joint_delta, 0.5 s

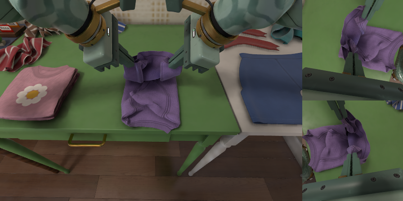R joints 116 39 -77 121 -125 89 -33, 542 -58 928, 39 39 -83, 92 -8 39, 2. L joints 122 40 -85 120 -119 81 -29, 547 59 929, 39 -40 -83, -92 -8 -39, 2. Torso joints 132. Base. Head 0 52. Camera 245 0 1153, 61 0 -79, 0 -100 0

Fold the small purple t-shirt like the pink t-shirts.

R467520481599432493584501 L471518481600419493595499 B500500500
